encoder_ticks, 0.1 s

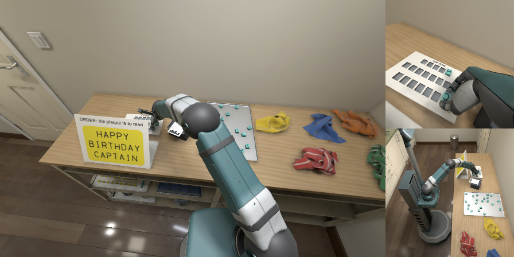R joints -40 54 74 21 48, 578 486 56, -24 38 -89, 97 5 -24, 10, tips 15 29 124, 15 63 125, 7 45 63. Torso joints 620. Base. Camera 16 182 747, 63 7 -77, 12 -99 0
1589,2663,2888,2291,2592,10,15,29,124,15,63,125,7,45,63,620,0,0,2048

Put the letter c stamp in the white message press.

1589,2655,2931,2214,2592,0,16,38,121,17,53,122,7,44,63,620,0,0,2048
